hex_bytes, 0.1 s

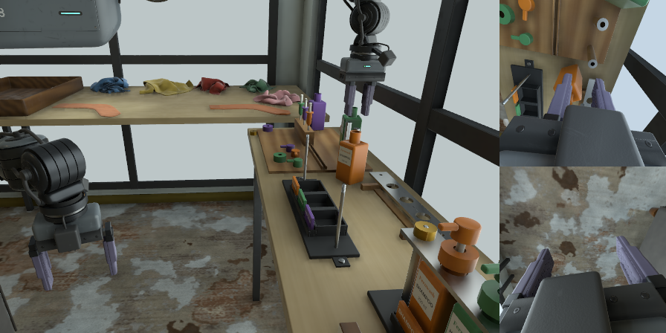R -297 413 471, 0 100 0, -93 0 -37, 94. L 266 202 818, 0 100 0, 100 1 7, 32. Base. Camera 1163, 0 40 92, 100 -1 0

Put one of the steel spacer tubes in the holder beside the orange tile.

80080080080080080000084183684B800800800A95800800800
